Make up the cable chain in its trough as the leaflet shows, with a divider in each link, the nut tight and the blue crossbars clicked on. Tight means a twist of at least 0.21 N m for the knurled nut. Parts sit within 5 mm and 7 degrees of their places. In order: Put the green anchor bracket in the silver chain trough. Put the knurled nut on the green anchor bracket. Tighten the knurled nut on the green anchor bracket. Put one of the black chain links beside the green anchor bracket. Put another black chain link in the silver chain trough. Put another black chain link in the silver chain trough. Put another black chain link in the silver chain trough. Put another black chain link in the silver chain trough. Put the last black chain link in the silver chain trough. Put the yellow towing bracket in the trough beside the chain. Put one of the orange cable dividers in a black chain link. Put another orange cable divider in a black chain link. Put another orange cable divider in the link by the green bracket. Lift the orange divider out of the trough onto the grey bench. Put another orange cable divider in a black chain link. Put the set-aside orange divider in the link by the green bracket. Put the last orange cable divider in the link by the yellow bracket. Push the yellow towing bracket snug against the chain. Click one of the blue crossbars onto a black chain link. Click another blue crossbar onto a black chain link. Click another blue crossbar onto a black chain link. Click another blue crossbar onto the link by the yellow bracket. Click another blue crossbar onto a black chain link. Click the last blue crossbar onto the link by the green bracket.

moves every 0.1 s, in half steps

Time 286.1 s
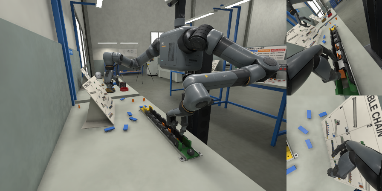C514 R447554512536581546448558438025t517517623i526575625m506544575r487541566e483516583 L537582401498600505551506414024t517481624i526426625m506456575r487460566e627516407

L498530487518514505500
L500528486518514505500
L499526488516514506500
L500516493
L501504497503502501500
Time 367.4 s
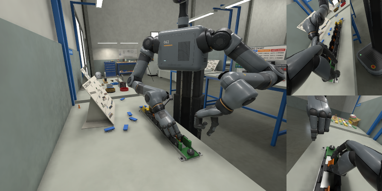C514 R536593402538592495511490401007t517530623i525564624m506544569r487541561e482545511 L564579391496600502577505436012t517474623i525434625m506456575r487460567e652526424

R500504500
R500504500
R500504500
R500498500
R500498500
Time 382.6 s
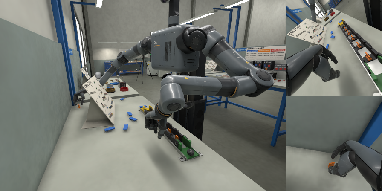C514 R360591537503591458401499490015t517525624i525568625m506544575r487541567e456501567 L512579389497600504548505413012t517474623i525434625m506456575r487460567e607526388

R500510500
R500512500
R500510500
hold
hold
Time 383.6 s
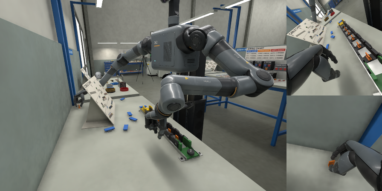C514 R360594537504591458401498487007t517531624i525563625m506544575r487541567e456504565 L512579389497600504548505413012t517474623i525434625m506456575r487460567e607526388

Rt500505500i499495500
Rt500505500i499495500
Rt500505500i499495500
Rt500505500i499494500
Rt500505500i499494500
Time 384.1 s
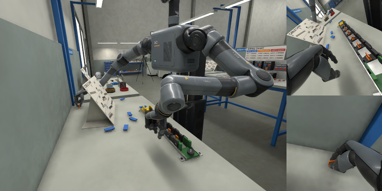C514 R360594537504591458401498488000t517537624i524556625m506544575r487541567e456504565 L513579389497600504548505413012t517474623i525434625m506456575r487460567e607526388

Rt500502499i500497499
Rt501505498i500494497m500500498r500500498
Rt501507497i499493496m500500497r500500497
Rt501511497i499493497m500500497r500500497
Rt501509498i499492498m500500497r500500497
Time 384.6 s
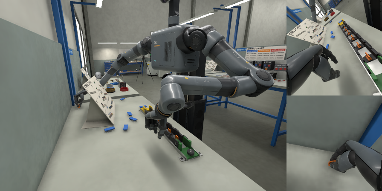C514 R360594537504591458401498488000t516540623i524554625m506544572r487541564e456504565 L512579389497600504548505413012t517474623i525434625m506456575r487460567e607526388

Ri499491497m500500497r500500497
R502496499t502507498m500500497r500500497
R502492499
R501482502t503508498m500500497r500500497
R498472501
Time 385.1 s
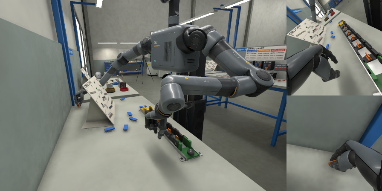C514 R360592537504591458401498488000t515540624i524554625m506544568r487541560e456502566 L512579389497600504548505413012t517474623i525434625m506456575r487460567e607526388

R500468500
R500468500m500500498r500501499
R500472500
R500480500
R500490500
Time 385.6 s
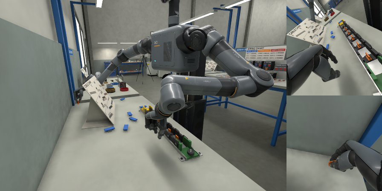C514 R360585537504591458401498488000t516540624i524554625m506544565r487542558e456496569 L513579389497600504548505413012t517474623i525434625m506456575r487460567e607526388

hold
hold
R501478502
R504450502
R507416507498498501500
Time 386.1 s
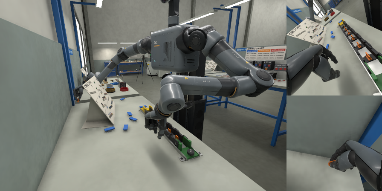C514 R360579537504591458401498488000t516540624i524554625m506544565r487542558e457491572 L512579389497600504548505413012t517474623i525434625m506456575r487460567e607526388

R517394515498496501500t503507498i499492497m500500501
R534386528498494501500r500500501
R549390540497492502500
R568408553495488503500
R586430563493482504500
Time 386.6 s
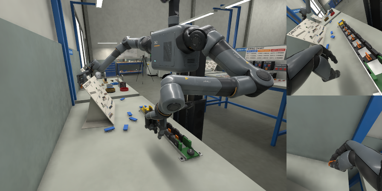C514 R371551545504590457402495482000t516540624i524554625m506544566r487542559e469467583 L513579389497600504548505413012t517474623i525434625m506456575r487460567e607526388

R598458566495478506500
R605482566495478506500
R610502563495476506500
R614516558496472505500
R615528552498470504500 L500500500
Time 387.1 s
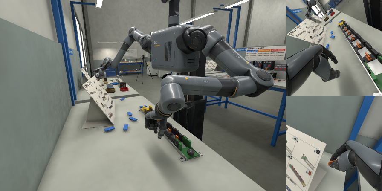C514 R401546562508589455408488461000t516540624i524554625m506544566r487542559e482450585 L513579389497600504548505413012t517474623i525434625m506456575r487460567e607526388

R616536547497468502500
R618542536498464504500
R621548522499460503500
R619552508504458502500e503508505
R619552494507454503500e503508505
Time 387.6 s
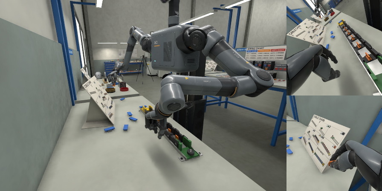C514 R430556570518589459424486436000t516540624i524554625m506544566r487542559e484449585 L513579389497600504548505413012t517474623i525434625m506456575r487460567e607526388

R615550470508448502500
R612548451513442501500
R599544428518438502500
R585538408524436503500
R565538396527440501500
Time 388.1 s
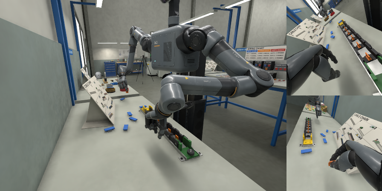C514 R462570555533594489473498404000t516540624i524554625m506544566r487542559e484448585 L513579389497600504548504413012t517474623i525434625m506456575r487460567e607526388

R543544396530446501500
R523562419524460500500t504507498m500500501
R507578449516476502500
R499572477
R499554491
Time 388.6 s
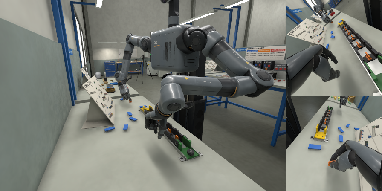C514 R468588537532593517504516401000t517540624i524554625m506544567r487542559e475465586 L512579389497600504548505413012t517474623i525434625m506456575r487460567e607526388

R502528499
hold
hold
R501500497
hold
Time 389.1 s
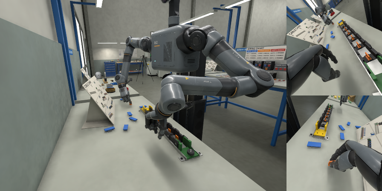C514 R468591537532593517504516401000t517540624i524554625m506544567r487542559e474469587 L513579389497600504548505413012t517474623i525434625m506456575r487460567e607526388

hold
R499504503497500499500
R499508503494500499500
R500508500494500499500
R500508500
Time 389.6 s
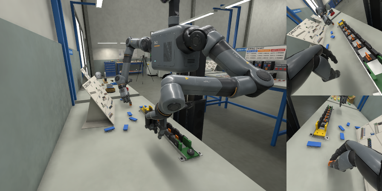C514 R468593537532594514504513401000t517540624i524554625m506544567r487542559e474470587 L513579389497600504548505413012t517474623i525434625m506456575r487460567e607526388

R500506500
R500506500
R500504500
R500504500
R500504500
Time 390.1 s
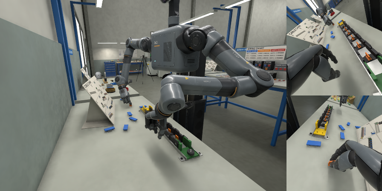C514 R468594537532594514504513401000t517540624i524554625m506544567r487542559e474472587 L513579389497600504548505413012t517474623i525434625m506456575r487460567e607526388

R500504500
R500504500
R500500500
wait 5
Rt502504499i500496499
Rt500501500i500499500
Rt500499500i500501500
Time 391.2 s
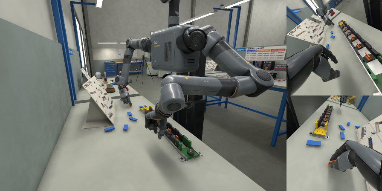C514 R468594537532594514504513401000t517539624i524554626m506544567r487542559e474472587 L513579389497600504548505413012t517474623i525434625m506456575r487460567e607526388

Rt500498500i500501500
Rt500498500i500502500
Rt500497500i500503500
Rt501493499i501507499m500500503r500499503
Rt501488499i501511499m500500505r500499505
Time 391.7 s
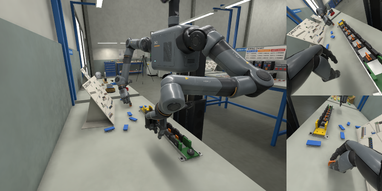C514 R468595537532594514504513401000t516535624i524558625m506544567r487541560e474472587 L513579389497600504548505413012t517474623i525434625m506456575r487460567e607526388

Rm500500506r500499505
Rt500494500m500500505r500500504
Rr500500503
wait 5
R501500502
hold
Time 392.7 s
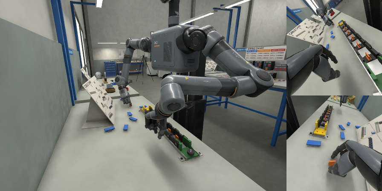C514 R468595537532594514504513401014t517525624i525567625m506544574r487540566e474472587 L513579389497600504548505413012t517474623i525434625m506456575r487460567e607526388

hold
R500498500t500498500i500502500
Rt500492500i501508500
R500498500
R501494497
R502480499t500498500
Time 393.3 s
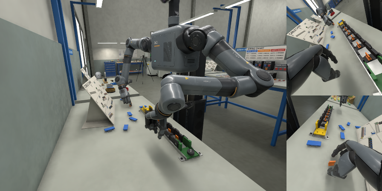C514 R468594537532594514504513401025t517518624i526575625m506544574r487540566e474471587 L513579389497600504548505413012t517474623i525434625m506456575r487460567e607526388

R500462500500496500500
R502438499498478504500
R504426499496456508500
R506444498494438509500
R507470500491424508500
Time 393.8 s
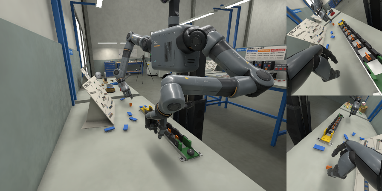C514 R469579537523596519533511406026t517517624i526575625m506544574r487540566e476460586 L513579389497600504548505413012t517474623i525434625m506456575r487460567e607526388

R506486501488418508500
R503492501487418506500
R503496501486418505500
R503498501485418503500
R503502501487418502500
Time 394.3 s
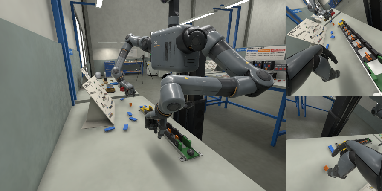C514 R469577536502599515589505455026t517517624i526575625m506544574r487540566e473465585 L513579389497600504548505413012t517474623i525434625m506456575r487460567e607526388

R503506501486418500500
R502512499485420496500
R500518500487426495500
R500526500492446496500
R502530499495468496500
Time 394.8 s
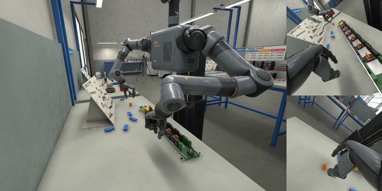C514 R470581536499600502598500521026t517517624i526575625m506544574r487540566e468475583 L513579389497600504548505413012t517474623i525434625m506456575r487460567e607526388

R502520499498484497500
hold
hold
R502520499498502501500t500504500i500498500
R503538498498504501500i500497500
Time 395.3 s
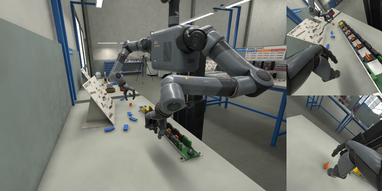C514 R470585536500600501596499528025t517518624i526575625m506544574r487540566e467479583 L513579389497600504548505413012t517474623i525434625m506456575r487460567e607526388

R503540501t501516497i499486497m500500498r500500498
R500534500t500501500i500497500m500500501r500500501
R500524500t500511498i499490498m500500499r500500499
R500512500t499494501i500505501m500500501r500500501
hold
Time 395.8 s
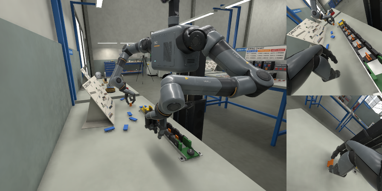C514 R470593536500600500596499527010t517528622i525565623m506544574r487540566e466485582 L513579389497600504548505413012t517474623i525434625m506456575r487460567e607526388

R502502499i501507502m500500501
Ri500502501
hold
Rt501504500i500497500
R499498503501498502500t500506500i499494500
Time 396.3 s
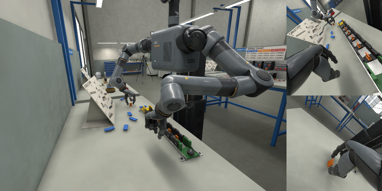C514 R471593536500600501596500527017t517524623i526570625m506544575r487540566e466486582 L513579389497600504548505413012t517474623i525434625m506456575r487460567e607526388

R498498504t500505500
Rt500504500i499494500
Rt500503500i499494500
Rt500503500i499494500
Rt500499500i500498499
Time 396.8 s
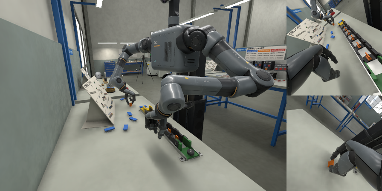C514 R470593536500600501596500528009t516528624i525562626m506544575r487540566e466485582 L513579389497600504548505413012t517474623i525434625m506456575r487460567e607526388

Rt501504499i500495498m500500499
Rt501509498i499492497m500500497r500500497
Rt501511497i499490497
Rm500500497r500500497
Rt501506499i500494498m500500497r500500497
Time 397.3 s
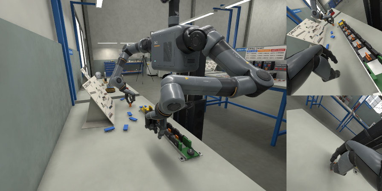C514 R470593536500600501596500528000t517537621i524552622m506544571r487540563e466485582 L513579389497600504548505413012t517474623i525434625m506456575r487460567e607526388

Ri500497499m500500497r500500497
Rt499496503i500503503m500500504r500500504
Rt499498502
Rt500500501i500501502
Rt500504500i500496500m500500502
